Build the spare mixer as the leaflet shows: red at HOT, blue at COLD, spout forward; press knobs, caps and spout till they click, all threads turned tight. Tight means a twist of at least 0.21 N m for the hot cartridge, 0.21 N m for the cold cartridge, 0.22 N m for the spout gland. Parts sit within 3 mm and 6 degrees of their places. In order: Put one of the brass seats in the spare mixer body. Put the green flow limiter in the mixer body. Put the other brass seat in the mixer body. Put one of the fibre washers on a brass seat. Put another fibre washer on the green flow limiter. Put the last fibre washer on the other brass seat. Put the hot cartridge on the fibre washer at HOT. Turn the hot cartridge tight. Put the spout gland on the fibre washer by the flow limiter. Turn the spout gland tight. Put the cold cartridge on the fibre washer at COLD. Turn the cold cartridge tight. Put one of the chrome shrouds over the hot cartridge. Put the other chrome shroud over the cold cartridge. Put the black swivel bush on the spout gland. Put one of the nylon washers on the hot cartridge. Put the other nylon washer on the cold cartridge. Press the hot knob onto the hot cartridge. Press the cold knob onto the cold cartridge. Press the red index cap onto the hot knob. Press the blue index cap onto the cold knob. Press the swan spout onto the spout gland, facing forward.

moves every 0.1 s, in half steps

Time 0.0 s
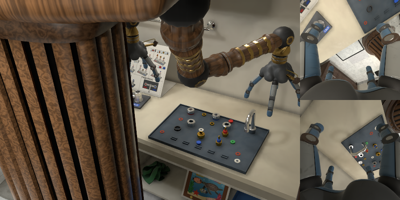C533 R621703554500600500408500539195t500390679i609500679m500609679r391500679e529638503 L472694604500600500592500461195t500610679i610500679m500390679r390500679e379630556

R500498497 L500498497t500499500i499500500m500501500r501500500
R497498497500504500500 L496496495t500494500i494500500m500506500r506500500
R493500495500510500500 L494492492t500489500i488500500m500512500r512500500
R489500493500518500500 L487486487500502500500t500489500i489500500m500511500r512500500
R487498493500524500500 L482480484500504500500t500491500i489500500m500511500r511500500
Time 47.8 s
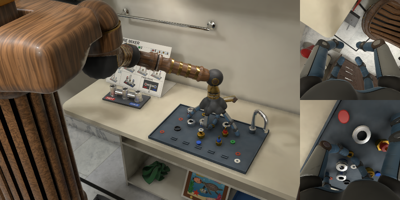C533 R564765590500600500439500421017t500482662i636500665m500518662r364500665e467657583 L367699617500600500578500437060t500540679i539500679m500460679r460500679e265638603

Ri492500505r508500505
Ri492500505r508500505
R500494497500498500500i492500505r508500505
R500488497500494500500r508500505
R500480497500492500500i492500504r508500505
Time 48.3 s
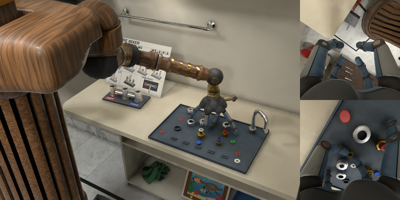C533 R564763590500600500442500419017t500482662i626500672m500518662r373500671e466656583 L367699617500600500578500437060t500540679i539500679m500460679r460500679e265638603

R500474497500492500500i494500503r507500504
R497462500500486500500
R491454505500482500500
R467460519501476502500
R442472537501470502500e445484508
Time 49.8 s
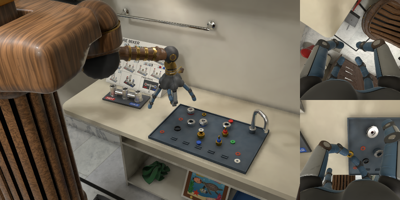C533 R512747623500600500524500403016t500482662i621500674m500518662r379500675e422650581 L367699617500600500578500437060t500540679i539500679m500460679r460500679e265638603

R416490552501464502500e456494487
R416490552501464502500e460496486
R416492552500464500500e463496486
R416492552500464500500
R416492552501464502500
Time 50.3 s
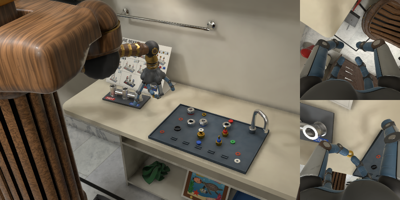C533 R489745638500600500556500417016t500482662i621500674m500518662r379500675e410649577 L367699617500600500578500437060t500540679i539500679m500460679r460500679e265638603

R416490552501464502500
R416492552501464502500e481494492
R416492552501466502500e485492494
R416492552500464500500e489494496
R418492551500464500500e493496498
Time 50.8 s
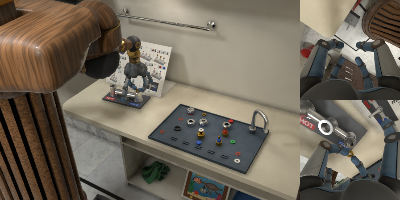C533 R466743654500600499581499441016t500482662i621500674m500518662r379500675e403647574 L367699617500600500578500437060t500540679i539500679m500460679r460500679e265638604

R416490552501464502500e497496500
R416490552501464502500e501494502
R415492551501464502500e508494507
R418492551501464502500e515496509
R424494546501468502500e519494510
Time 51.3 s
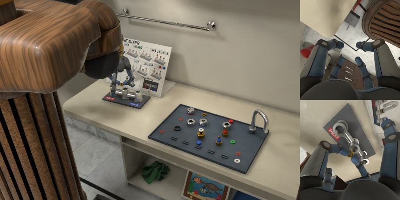C533 R442741668501600499596499472016t500482662i621500674m500518662r379500675e403646574 L367699617500600500578500437060t500540679i539500679m500460679r460500679e265638604

R433496541503472500500e523494515
R448498532504478502500
R462500523503482503500
R479502512501488502500
R493506503501494502500
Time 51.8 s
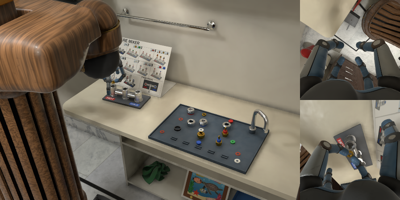C533 R431742676501600499599499489016t500482662i621500674m500518662r379500675e408645577 L367699617500600500578500437060t500540679i539500679m500460679r460500679e265638604

hold
R500502497
hold
hold
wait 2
R502496496
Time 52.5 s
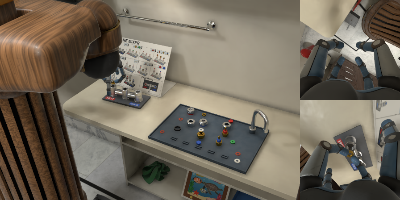C533 R431743676500600500599500489016t500482662i621500674m500518662r379500675e408646577 L367699617500600500578500437060t500540679i539500679m500460679r460500679e265638604

R502494496
hold
hold
hold
R498504501
R495512507
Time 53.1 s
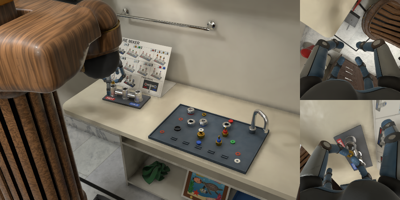C533 R431743676500600500599500489016t500482662i621500674m500518662r379500675e409646577 L367699617500600500578500437060t500540679i539500679m500460679r460500679e265638604

R496516508
R498518507
R500516503
R502514499
R500508497
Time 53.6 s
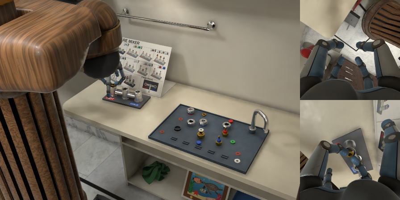C533 R430748678500600500599500489016t500482662i621500674m500518662r379500675e414648579 L367699617500600500578500437060t500540679i539500679m500460679r460500679e265638604

R499504496
R502502496
R502500496
hold
hold
Rt500501500m500498499
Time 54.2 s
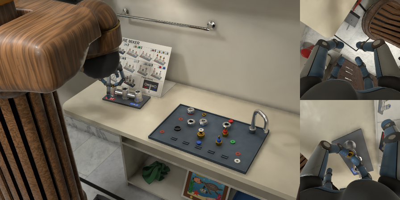C533 R430749678500600500599500489016t500482662i621500674m500518662r379500675e415648579 L367699617500600500578500437060t500540679i539500679m500460679r460500679e265638604

Rt500499500m500499500
Rm500501500
Rt500498500m500502500
Rt500495500i507500496m500506500r493500496
Rt500494501i514500492m500508501r485500491
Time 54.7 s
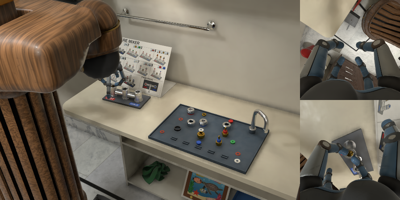C533 R430749678500600500599500489021t500479662i622500674m500520662r378500674e415648579 L367699617500600500578500437060t500540679i539500679m500460679r460500679e265638604

Ri516500490r482500488
Ri514500491r485500489
Rt500499500i511500491r490500492
Ri507500494r493500495
Ri503500497r496500497
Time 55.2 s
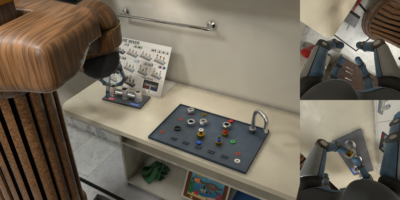C533 R430749678500600500599500489032t500474663i641500662m500526663r356500659e415648579 L367699617500600500578500437060t500540679i539500679m500460679r460500679e265638604

Ri503500497
Ri503500497
hold
Ri506500494
R500488497500498500500
R500470497500496500500
R514462486500494500500
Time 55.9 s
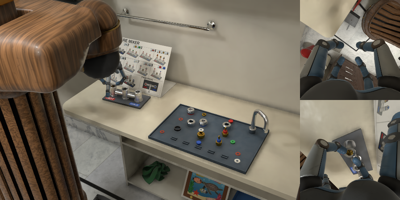C533 R430746679500600500600500491032t500474663i640500663m500526663r354500658e413647579 L367699617500600500578500437060t500540679i539500679m500460679r460500679e265638604

R535468467500492500500e466488489
R558480451500490500500e463496483
R575490440499488498500e471506480
R584496432499488498500e480512485
R587500429499488498500e487514487
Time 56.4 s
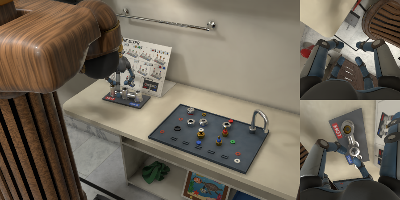C533 R445742666499600501600501501032t500474663i640500663m500526663r354500658e402647573 L367699617500600500578500437060t500540679i539500679m500460679r460500679e265638604

R587502429499488498500e495516491
R585502431497488500500e503516495
R584502432497486500500e509518498
R585500434499488498500e512520498
R585500431499488498500e517520502
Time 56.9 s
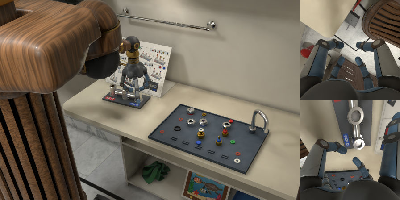C533 R469742648500600501599500513032t500474663i640500663m500526663r354500658e400651571 L367699617500600500578500437060t500540679i539500679m500460679r460500679e265638604

R585502431499488498500e521520504
R584502432499488498500e526520507
R584502432497488500500e529520507
R584504432497488500500e533520509
R584502432500488500500e535522508
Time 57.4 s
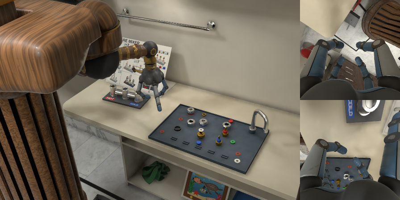C533 R491743630500600500597500525032t500474663i640500663m500526663r354500658e406656572 L367699617500600500578500437060t500540679i539500679m500460679r460500679e265638604

R584502432500488500500e536522507
R584502432499488498500e543524509
R584502432499488498500e549524509
R584502432500488500500e552524510
R584502432500488500500e556524509
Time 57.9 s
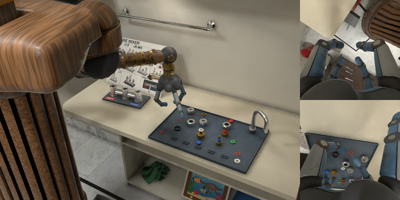C533 R514744611500600501593500537032t500474663i640500663m500526663r354500658e418663574 L367699617500600500578500437060t500540679i539500679m500460679r460500679e265638603

R584502432499488498500e559524509
R584504432500488500500e562524506
R584504432500488500500e566524505
R584504432500488500500e569522503
R582504433500488500500e571522502
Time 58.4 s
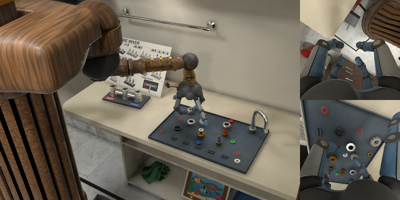C533 R537745593500600500588500548032t500474663i640500663m500526663r354500658e435669575 L367699617500600500578500437060t500540679i539500679m500460679r460500679e265638603

R584504432499488498500e573522498
R584504432499488498500e574520496
R584504432500488500500e577518494
R583506430502488499500e579518490
R583506430502488499500e580516487
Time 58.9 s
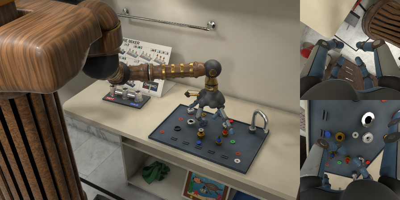C533 R560746575500600500581500558032t500474663i640500663m500526663r354500658e457674574 L367699617500600500578500437060t500540679i539500679m500460679r460500679e265638603

R582508433502488499500e581514486
R579510436499488498500e579514483
R571512442499490498500e572512480
R557514453502492499500e556510480
R539520466502494499500e537510483
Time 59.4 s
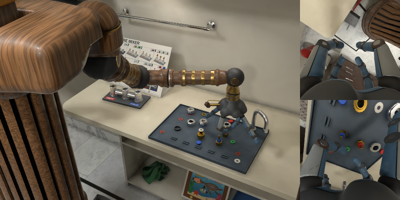C533 R580750559499600500575501566032t500474663i640500663m500526663r354500658e477677569 L367699617500600500578500437060t500540679i539500679m500460679r460500679e265638603

R522522480500496497500
R508518491500498497500
R502512499
hold
R499502498
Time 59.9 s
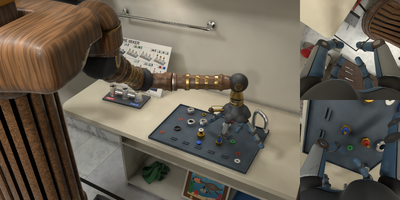C533 R583754557500600500573500568032t500474663i640500663m500526663r354500658e480679567 L367699617500600500578500437060t500540679i539500679m500460679r460500679e265638603

hold
hold
hold
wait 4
R500510500
R500522500
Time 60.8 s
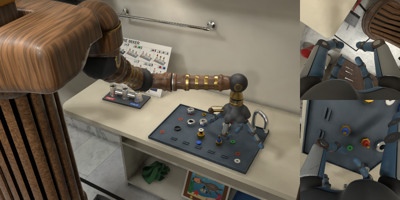C533 R583755557500600500573500568032t500474663i640500663m500526663r354500658e479680567 L367699617500600500578500437060t500540679i539500679m500460679r460500679e265638603

R500530497
R502532496
R500530497
R499526498
R499518498e504500499
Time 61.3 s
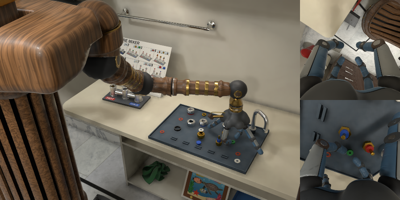C533 R583763557500600500573500568032t500474663i640500663m500526663r354500658e480683564 L367699617500600500578500437060t500540679i539500679m500460679r460500679e265638603

R500512497
R502506499
R502502499500498500500
hold
R499500498
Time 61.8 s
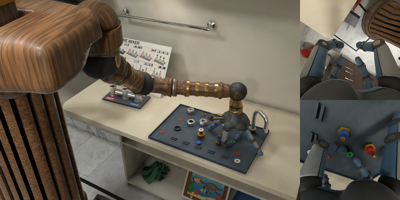C533 R583765557500600500573500568032t500474663i640500663m500526663r354500658e480683564 L367699617500600500578500437060t500540679i539500679m500460679r460500679e265638603

hold
hold
Rt500503500m500497500
Rt500508500m500492500
Rt500512500m500488500
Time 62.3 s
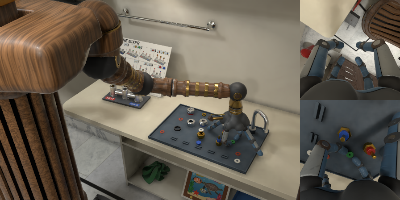C533 R583765557500600500573500568022t500480663i640500663m500521663r354500658e480683564 L367699617500600500578500437060t500540679i539500679m500460679r460500679e265638603

Rt500501499i506500495m500498499
Rt500503498i503500498m500495497r503500502
Ri498500502r507500506
Ri493500506m500495498r508500506
Ri492500506r508500506
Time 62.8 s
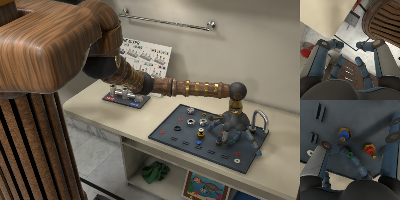C533 R583765557500600500573500568015t500483662i639500664m500518662r362500664e480683564 L367699617500600500578500437060t500540679i539500679m500460679r460500679e265638603

Ri494500505r508500506
Ri496500503m500496497r508500505
Rt500503498m501495497r508500505
R500500497r508500505
R500494497
R499488498r508500505
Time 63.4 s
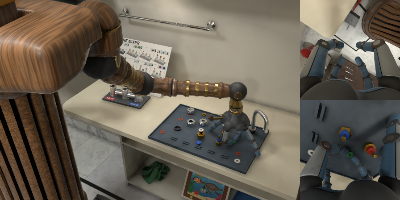C533 R583764557500600500573500569015t500483662i634500668m500517662r368500668e480683564 L368699617500600500578500437060t500540679i539500679m500460679r460500679e265638603

R500480500r508500505
R500470500r508500505
R499458498m501496498r507500504
R496448501r503500501
R480446516500498500500i501500499e482478522
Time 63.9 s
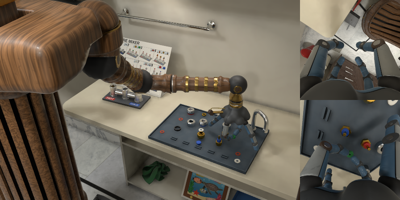C533 R583755558501600500573500569015t500483662i633500668m500517663r378500674e479681566 L367699617500600500578500437060t500540679i539500679m500460679r460500679e265638603

R458452534m500495496
R436464552500496500500i500500499
R424474562i497500502r501500501
R419482566500498503500i494500504e424488518
R419488566500498503500i493500504e426484516
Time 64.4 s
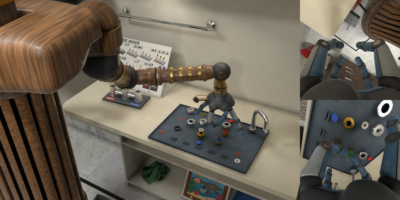C533 R565746572501600500571499570015t500483662i630500670m500517662r378500674e461677572 L367699617500600500578500437060t500540679i539500679m500460679r460500679e265638603

R419490566500496503500i496500502e426486511
R419492566i497500501e428488504
R419492566i496500502e430488503
R419494566500498500500e432486501
R419494566500496500500e435484499
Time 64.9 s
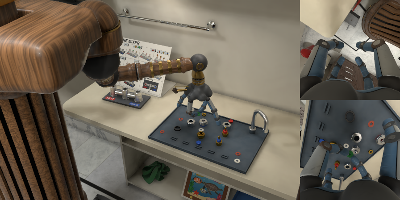C533 R543744591501600500569499572015t500483662i623500674m500517662r379501674e440674573 L367699617500600500578500437060t500540679i539500679m500460679r460500679e265638603

R419494566500496503500e441484497
R419494566e443484497
R419494566501498502500e446482497
R419494566501496502500e448482496
R419496566e452482495
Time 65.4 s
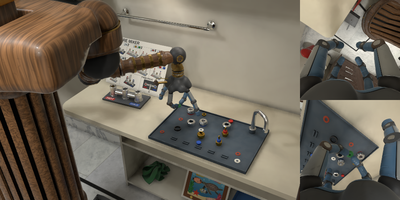C533 R520742609500600500567500574015t500483662i622500674m500517662r379501674e423670571 L367699617500600500578500437060t500540679i539500679m500460679r460500679e265638603

R419496566501496502500e457482494
R419496566e459482494
R419496566500498500500e462482495
R419496566500498500500e468480495
R421496564501496502500e472480497
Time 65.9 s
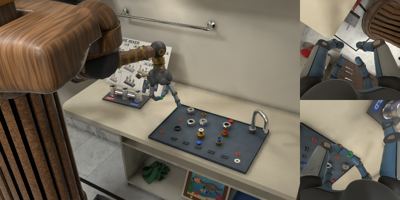C533 R498741628500600500566500575015t500483662i622500674m500517662r379501674e412665569 L367699617500600500578500437060t500540679i539500679m500460679r460500679e265638603

R419496566e476480499
R419494566501498502500e480480501
R419494566501496502500e484480503
R421498564e491482505
R419496566502498499500e492480506
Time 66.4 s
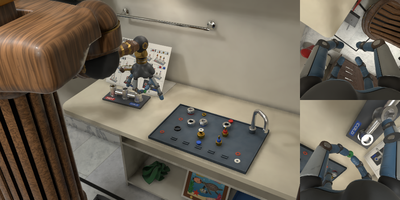C533 R475741647500600499564501577015t500483662i622500674m500517662r379501674e406660570 L367699617500600500578500437060t500540679i539500679m500460679r460500679e265638604

R419496566502496499500e496478508
R420496563e503480513
R426498558503498503500e510482515
R435498553e515484516
R450500540503498500500e515486516
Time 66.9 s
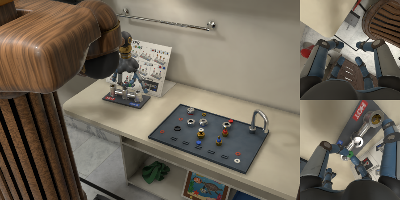C533 R454741664500600499562500578015t500483662i622500674m500517662r379501674e406654573 L367699617500600500578500437060t500540679i539500679m500460679r460500679e265638604

R465502526
R479504515
R492506506501498502500
R500506500
hold
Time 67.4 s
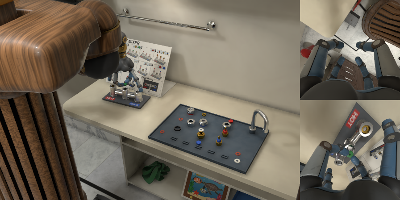C533 R448742669500600500561500579015t500483662i622500674m500517662r379501674e408653574 L367699617500600500578500437060t500540679i539500679m500460679r460500679e265638604

R500500497
hold
hold
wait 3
R502496496
hold
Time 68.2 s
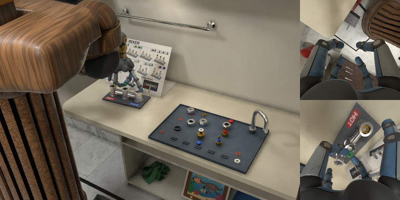C533 R448743669500600500561500579015t500483662i622500674m500517662r379501674e408654574 L367699617500600500578500437060t500540679i539500679m500460679r460500679e265638604

hold
hold
R502504496
R502510496
R502516496
R500518497
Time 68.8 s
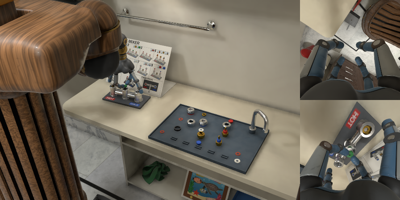C533 R448745669500600500561500579015t500483662i622500674m500517662r379501674e409655574 L367699617500600500578500437060t500540679i539500679m500460679r460500679e265638604

R500518497i499500500m501495497
R502514496
R502510496
R500506497
hold
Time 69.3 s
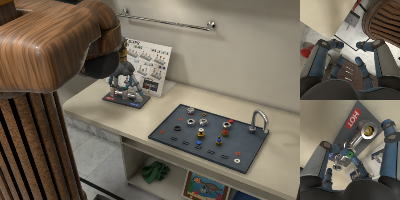C533 R448749669500600500561500579015t500483662i621500674m500517662r379501674e410656573 L367699617500600500578500437060t500540679i539500679m500460679r460500679e265638604

R500500497
hold
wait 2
Rt500502499m500497498
Rt500499500m500499500
Rm500501500
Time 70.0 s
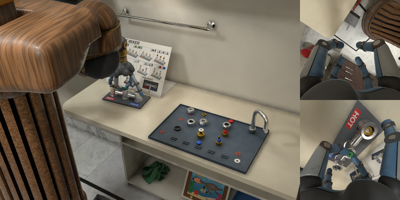C533 R448749669500600500561500579015t500482663i621500674m500517663r379501674e410657573 L367699617500600500578500437060t500540679i539500679m500460679r460500679e265638604

Rt500498500m500502500
Rt500496500i506500497m500505500r494500497
Rt500492500i514500492m500508500r485500491
Ri519500488r484500489
Ri516500489r485500489
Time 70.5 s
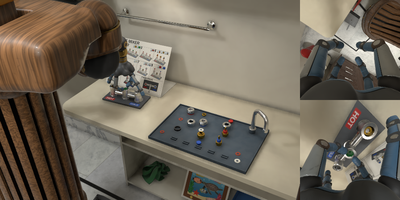C533 R448749669500600500561500579030t500475662i634500667m500524662r366500667e410657573 L367699617500600500578500437060t500540679i539500679m500460679r460500679e265638604

Ri511500492r489500492
Ri506500495r493500494
Ri503500497r496500497
hold
Ri504500497
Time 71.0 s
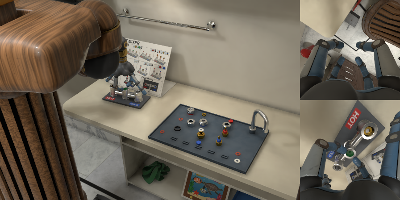C533 R448749669500600500561500579033t500474662i642500661m500526662r354500657e410657573 L367699617500600500578500437060t500540679i539500679m500460679r460500679e265638604

Ri503500497
Ri503500497
R508494494500498500500
R518484488500494500500
R538482480500488500500
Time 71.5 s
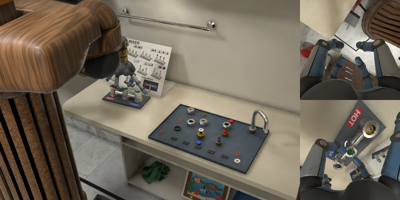C533 R450748668500600500559500581033t500474662i646500658m500526662r355500658e410657573 L367699617500600500578500437060t500540679i539500679m500460679r460500679e265638604

R560486469500482500500e506504501
R580494459500478500500e511510501
R590496453500476500500e518516500
R598498449500474500500e527520501
R599498451499474498500e534520504
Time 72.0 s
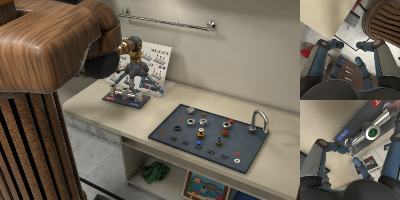C533 R471746657500600501541499591033t500474662i646500658m500526662r355500658e412660572 L367699617500600500578500437060t500540679i539500679m500460679r460500679e265638604

R598498449499474498500e535520505
R598500449500474500500e542522507
R598500449500474500500e546522506
R597498452499474498500e550520508
R598500449499472498500e550518508
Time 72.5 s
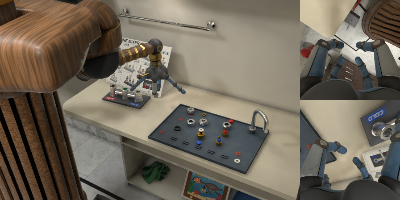C533 R498746644500600500516500599033t500474662i646500658m500526662r355500658e422666573 L367699617500600500578500437060t500540679i539500679m500460679r460500679e265638603

R596500450500472500500e555518507
R596500450500474500500e559518506
R598502449499474498500e562518506
R598502449500474500500e563516505
R599502451500474500500e569514503
